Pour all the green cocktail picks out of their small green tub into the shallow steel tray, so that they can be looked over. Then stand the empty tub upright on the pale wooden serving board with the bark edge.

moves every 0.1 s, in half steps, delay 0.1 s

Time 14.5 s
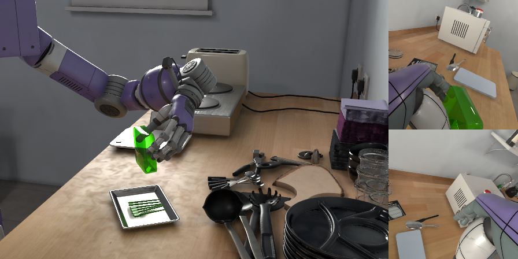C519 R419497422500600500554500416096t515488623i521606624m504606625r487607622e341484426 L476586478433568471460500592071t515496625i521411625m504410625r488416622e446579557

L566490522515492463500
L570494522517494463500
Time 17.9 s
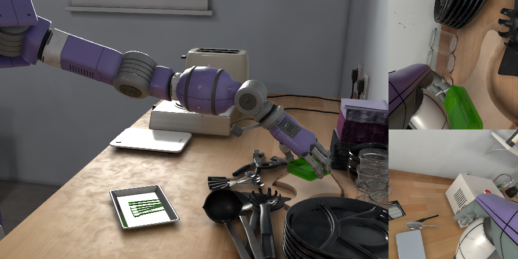C519 R419497422500600500554500416096t515488623i521606624m504606625r487607622e341484426 L567614506544582536438500578071t515496625i521411625m504410625r488416622e462562527

L500518500t500491500i500506500m500502499
L500508498t500497500i500502500m500501500
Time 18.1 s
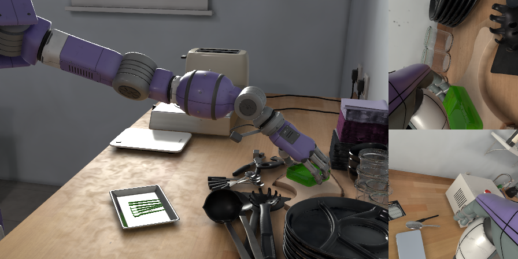C519 R419497422500600500554500416096t515488623i521606624m504606625r487607622e341484426 L567616506545582536438500578071t515496625i521411625m504410625r488416622e462562526

Lt500501500i500499500m500499500r500499500
Lt500501500i500499500r500498500
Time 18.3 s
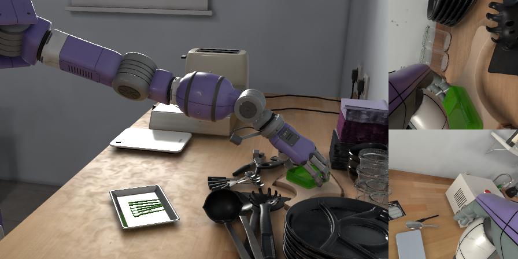C519 R419497422500600500554500416096t515488623i521606624m504606625r487607622e341484426 L567617506545582536438500578072t515497624i521411625m504410625r488416622e462562526

Lt500501500i500498500m500498500r500497500
Lt500502500i500497500m500497500r500497500
Lt500505500i500493500m500494500r500493500
Lt500506500i500493500m500493500r500488500
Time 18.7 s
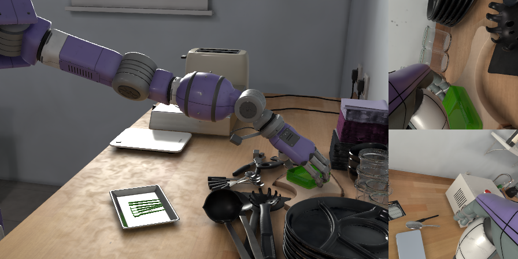C519 R419497422500600500554500416096t515488623i521606624m504606625r487607622e341484426 L567617506544582536438500578077t515500624i521407625m504407625r488413622e462562525

Lr500489500
hold
